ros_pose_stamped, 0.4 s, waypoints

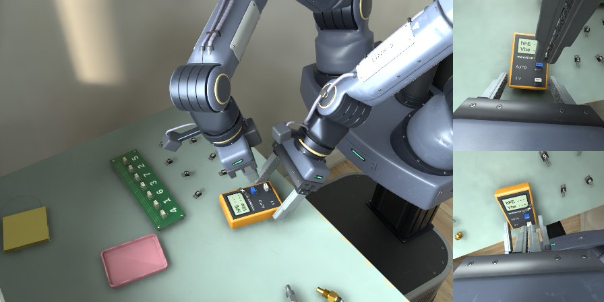R 472 87 885, -37 7 -93, -27 -96 3, 3. L 439 108 824, 52 -8 -85, -15 -99 0, 79. Camera 774 566 1511, -33 -62 -71, -88 47 -1
right_pose: {position: {x: 0.4719, y: 0.0866, z: 0.8852}, orientation: {x: -0.972, y: 0.140, z: 0.189, w: 0.009}}
right_gripper: {position: 0.0032}
left_pose: {position: {x: 0.4388, y: 0.1081, z: 0.8238}, orientation: {x: 0.958, y: -0.074, z: 0.275, w: 0.023}}
left_gripper: {position: 0.0791}

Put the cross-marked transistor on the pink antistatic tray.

right_pose: {position: {x: 0.4800, y: 0.0836, z: 0.8821}, orientation: {x: -0.954, y: 0.275, z: 0.122, w: -0.009}}
right_gripper: {position: 0.0240}
left_pose: {position: {x: 0.4388, y: 0.1089, z: 0.8232}, orientation: {x: 0.958, y: -0.073, z: 0.276, w: 0.023}}
left_gripper: {position: 0.0964}
